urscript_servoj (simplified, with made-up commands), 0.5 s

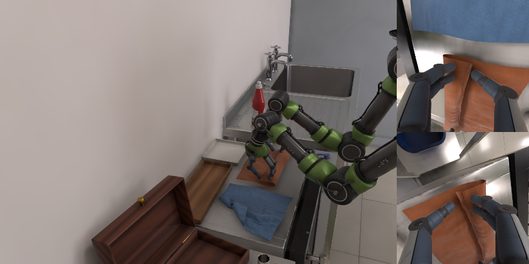R joints 7 14 111 -10 -102 -170, 508 -294 35, -29 4 -96, -88 38 28, 29, tips 0 -23 146, 12 22 147, -12 24 146. L joints -33 29 88 -8 -95 -159, 536 -71 34, -29 4 -96, 94 -15 -29, 29, tips 0 24 145, 12 -22 147, -12 -22 146. Torso joints 599. Base. Camera 413 1146 856, 27 -85 -46, -96 -28 -5
right: servoj([0.1242, 0.2452, 1.9300, -0.1771, -1.7879, -2.9681])
right: rq_move(196)
right: set_thumb([0.000, -0.023, 0.146])
right: set_index([0.012, 0.022, 0.147])
right: set_middle([-0.012, 0.024, 0.146])
left: servoj([-0.5677, 0.5000, 1.5364, -0.1478, -1.6599, -2.7711])
left: rq_move(197)
left: set_thumb([0.000, 0.024, 0.145])
left: set_index([0.012, -0.022, 0.147])
left: set_middle([-0.012, -0.022, 0.146])
set_torso([0.599])
set_base([0.000, 0.000, 0.0000])

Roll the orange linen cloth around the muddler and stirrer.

right: servoj([0.1352, 0.2920, 1.8860, -0.1496, -1.5761, -2.9640])
right: rq_move(197)
right: set_thumb([0.000, -0.024, 0.146])
right: set_middle([-0.012, 0.023, 0.147])
left: servoj([-0.5622, 0.5501, 1.4743, -0.2297, -1.4524, -2.7780])
left: set_thumb([0.000, 0.023, 0.145])
set_base([0.000, 0.000, -0.0003])
